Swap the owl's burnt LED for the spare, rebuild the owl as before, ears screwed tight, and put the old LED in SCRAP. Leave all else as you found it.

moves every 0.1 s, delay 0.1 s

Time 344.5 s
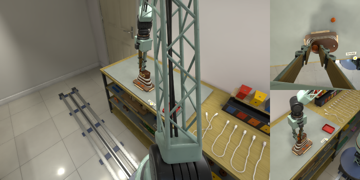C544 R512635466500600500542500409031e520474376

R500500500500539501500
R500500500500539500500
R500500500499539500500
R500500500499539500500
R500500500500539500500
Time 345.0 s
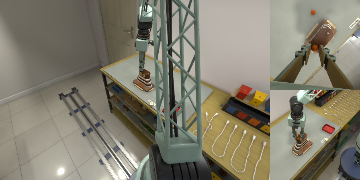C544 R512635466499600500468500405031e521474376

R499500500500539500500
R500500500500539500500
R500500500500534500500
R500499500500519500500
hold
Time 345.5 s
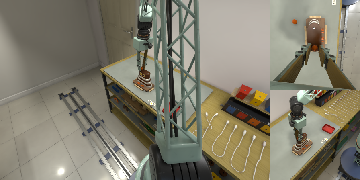C544 R512634466499600500414500448031e521474376

hold
R500500499500500500487
hold
R500500500
hold
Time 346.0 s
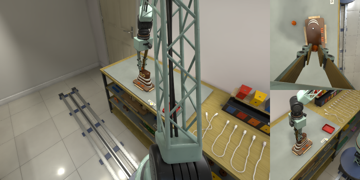C544 R512635466499600500414500449023e521474376

hold
R500500500500500500493
R500500500500500500504
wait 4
R500500500500483500500
R500500500500466500500
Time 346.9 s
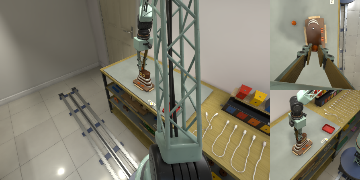C544 R512635466500600500416500446023e521474376

R500500500500461500500
R500500500500461500500
R500500500500461500500
R500500500500461500500
R500500500500461500500
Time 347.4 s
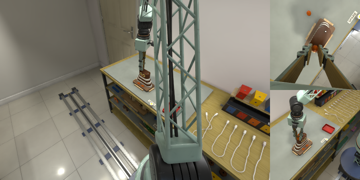C544 R512634466500600500476500403023e521474376

R500500500500461500500
R500500500500461500500
R500500500500461500500
R500500499501462500500
R500500499501462500500
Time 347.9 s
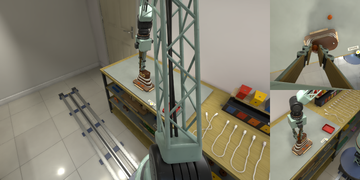C544 R512634466500600500542500409023e521474376

R500500499500461500500
R500500500499461500500
R500500499500461500500
R500500499500461500500
R500500499500461500500
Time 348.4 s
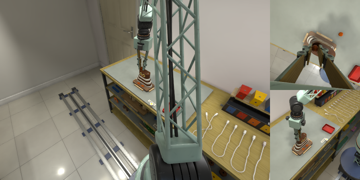C544 R512634466499600500595501470023e521474376

R500500499500461500500
R500500499500461500500
R500500499500461500500
R500500499500461500500
R500500499500461499500
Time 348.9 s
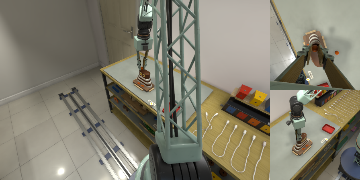C544 R512634466499600500593501537023e521474375

R500500499500462499500
R500500499500462500500
R500500499500461500500
R500500499500461500500
R500500500500461500500
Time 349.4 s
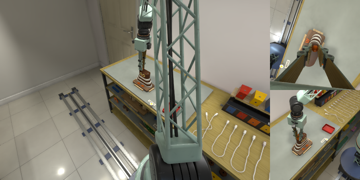C544 R512634466499600500543500590023e521474376

R501500500500461500500
R501500500500461500500
R500500500501461500500
R500500500501461500500
R500500500500461500500
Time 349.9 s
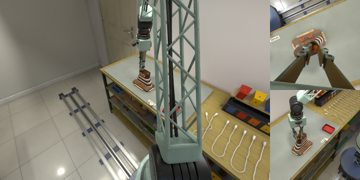C544 R512634466499600500462500593023e521474376

R500500500500461500500
R500500500501461500500
R500500500501461500500
R500500500500461500510
R500500500500472500508
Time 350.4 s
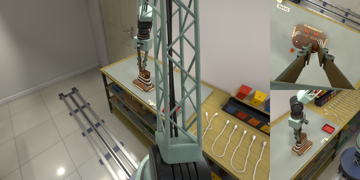C544 R512634466499600500409500541023e521474376

R500500500500488500500
hold
hold
R500500500500511500500
R500500500500527500500
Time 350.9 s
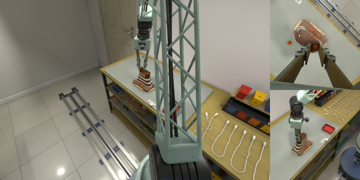C544 R512634466500600500403500526031e521474376

R500500500500537500500
R500500500500540500500
R500500500500539500500
R500500500500539500500
R500500500500539500500
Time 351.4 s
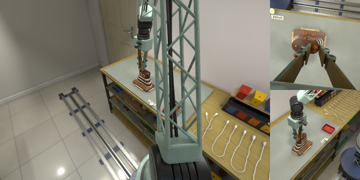C544 R512634466499600500438500578031e521474375

R500500500500539500500
R500500500499539500500
R500500500499539500500
R500500500500539500500
R500500500500540500500
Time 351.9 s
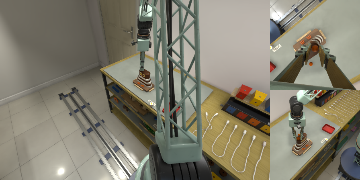C544 R512634466500600500508500600031e521474376

R500500500500540500500
R500501500500539500500
R500500500500539500500
R500500500500539500500
R500500500499539500500
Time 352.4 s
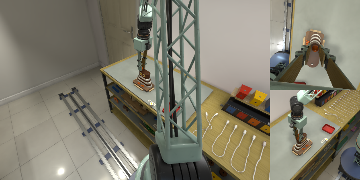C544 R512634466500600500575500566031e521474376

R500499500500539500500
R500500500500539500500
R500500499500539500500
R500500500500539500500
R500500500500539500500
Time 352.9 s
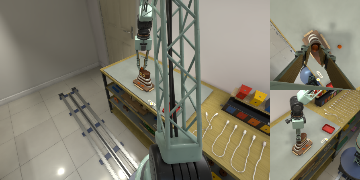C544 R512634465500600500599500488031e521474375

R500500500500539500500
R500500501500539500500
R500500500500539501500
R500500500500539501500
R500500500499539500500
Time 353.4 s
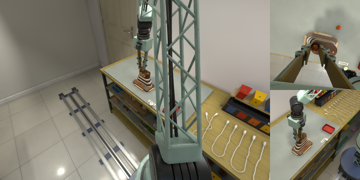C544 R512634466499600500564501423031e521474375

R500500500499539500500
R500501500500540500500
R500500500500539500500
R500500500500539500500
R500500500500539500500
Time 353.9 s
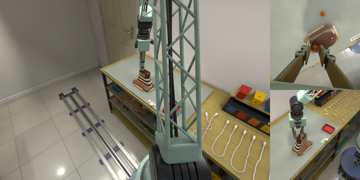C544 R512634466499600500493500400031e521474376

R500500500500539500500
R500500500500539500500
R500500500500539500500
R500499500500539500500
R500500500500534500500
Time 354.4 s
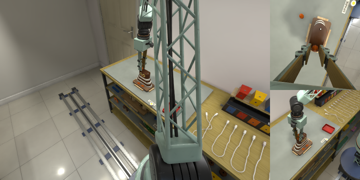C544 R512634466500600500426500432031e521474375

R500500500500519500500
R500500500500506500500
hold
R500500500500499500487
hold
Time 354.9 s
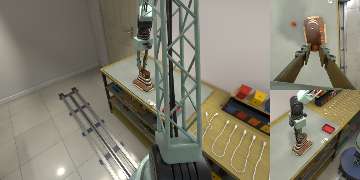C544 R512634466500600500412500453031e521474375

hold
hold
hold
hold
R500500500500500500493
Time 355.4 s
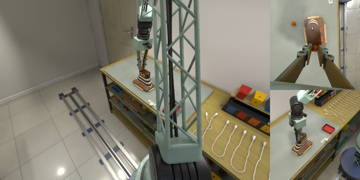C544 R512634466500600500412500452023e521474375

R500500500500500500504
hold
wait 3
R500500500500483500500
R500500500500467500500
R500500500500462500500
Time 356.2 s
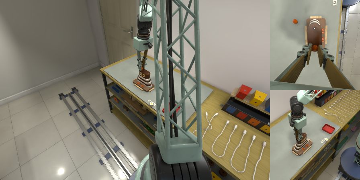C544 R512634466500600500422500437023e521474375

R500500500500461500500
R500500500500461500500
R500500500500461500500
R500500500500461500500
R500500500500461500500
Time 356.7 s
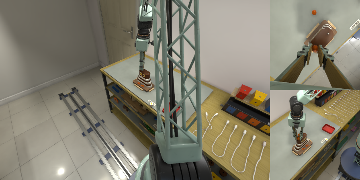C544 R512634466499600500494500400023e521474376

R500500500500461500500
R500500500500461500500
R500500500500461500500
R500500500501462500500
R500500500501462500500
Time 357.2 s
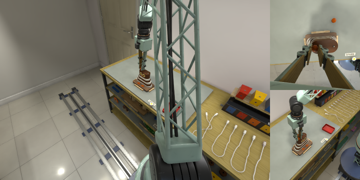C544 R512634466500600500558500418023e521474376

R500500499500461500500
R500500500500461500500
R500500500500461500500
R500500500500461500500
R500500500500461500500
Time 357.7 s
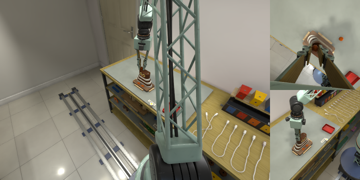C544 R512634466499600500598501480023e521474376

R500500500500461500500
R500500500500461500500
R500500500500461500500
R500500500501461500500
R500500500501461500500
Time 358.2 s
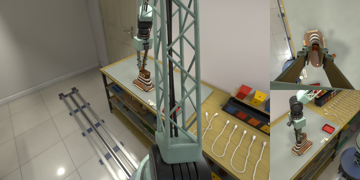C544 R512634466499600500585501553023e521474376

R500500500500462500500
R500500500500461500500
R500500500500461500500
R500500500500461500500
R500500500500461500500
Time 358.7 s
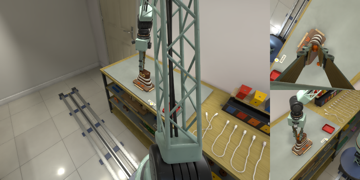C544 R512634466499600500525500597023e521474376

R500500500501462500500
R500500500501462500500
R500500500500461500500
R500500500500461500500
R500500500500461500500
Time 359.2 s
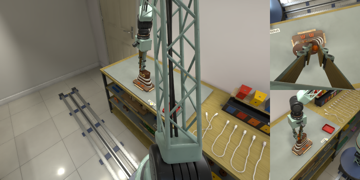C544 R512634466500600500452500588023e521474375

R500500500500462500500
R500500500500461500500
R500500500500461500500
R500499500500472500500
R500498500500488500500
